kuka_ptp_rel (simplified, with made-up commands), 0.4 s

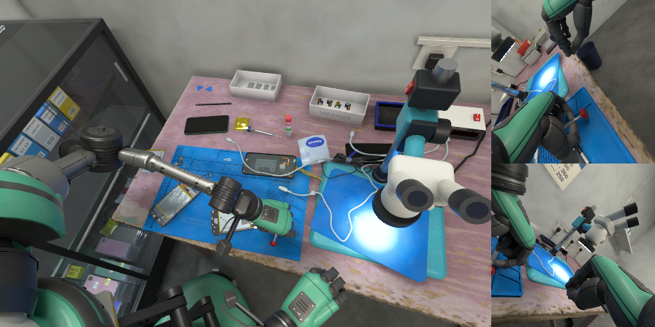R joints 19 38 -57 122 -37 -53 68, 468 -34 75, 61 10 -79, 76 24 61, 0, tips 13 40 123, 21 48 125, 4 50 125, -12 51 122, -28 53 109. L joints 35 52 -56 117 37 -55 16, 438 116 7, 3 8 -100, -75 66 3, 0, tips 18 -38 106, 19 -54 107, 7 -45 63, -10 -43 56, -22 -41 51. Torso joints 245. Camera 362 -77 694, 13 52 -84, 88 -45 -15

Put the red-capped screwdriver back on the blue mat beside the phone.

R: GRIP(0.2)
L: PTP_REL {A1 -0.30, A2 -0.26, A3 -0.19, A4 -0.63, A5 -0.38, A6 0.56, A7 -0.14}
L: SET_thumb({thumb_x -0.1, thumb_y -0.6, thumb_z -1.2})
